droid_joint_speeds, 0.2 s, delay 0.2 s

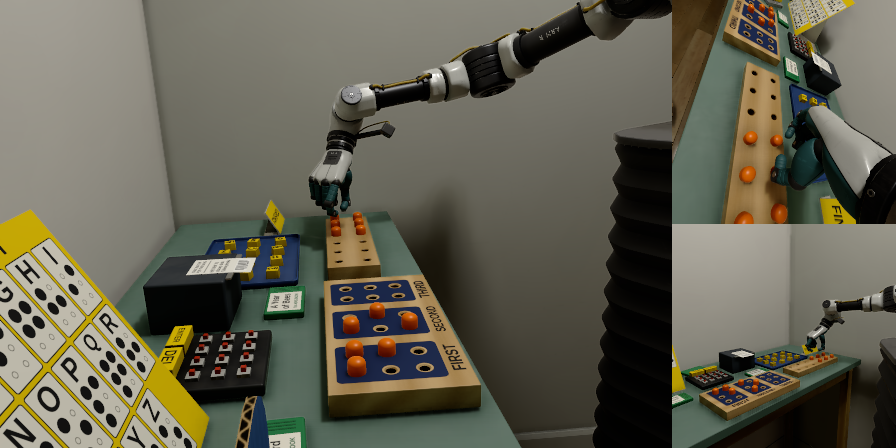R joints 1 68 69 102 -63 -64, 373 -596 66, 0 0 -100, 82 57 0, 16, tips 17 25 107, 17 69 108, 6 43 74, -10 40 66, -22 39 59. Torso joints 414. Base. Camera 945 370 365, -49 -83 -27, -85 52 -6

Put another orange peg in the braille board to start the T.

[-0.27, 0.07, -0.04, 0.31, 0.14, -0.23, 0.83, 0.000, 0.000, 0.000, 0.000, 0.000, 0.000, 0.000, 0.000, 0.000, 0.000, 0.000, 0.000, 0.000, 0.000, 0.000, 0.000, 0.000, 0.000, 0.00]
